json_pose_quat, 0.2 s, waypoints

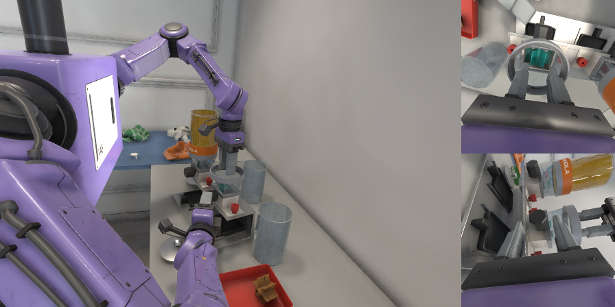R 355 78 140, 24 97 -1, 0 1 100, 50. L 421 134 228, 2 1 -100, -28 96 0, 33. Base. Camera 253 -525 538, 24 90 -36, 97 -22 8
{"right": {"position": [0.355, 0.078, 0.140], "rotation": [0.085, 0.087, 0.705, 0.699], "gripper": 0.050}, "left": {"position": [0.421, 0.134, 0.228], "rotation": [0.008, -0.141, 0.990, 0.002], "gripper": 0.033}, "base": [0.000, 0.000, 0.000]}

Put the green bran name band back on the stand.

{"right": {"position": [0.369, 0.044, 0.143], "rotation": [0.072, 0.078, 0.733, 0.672], "gripper": 0.034}, "left": {"position": [0.424, 0.140, 0.252], "rotation": [0.007, -0.142, 0.990, 0.003]}}
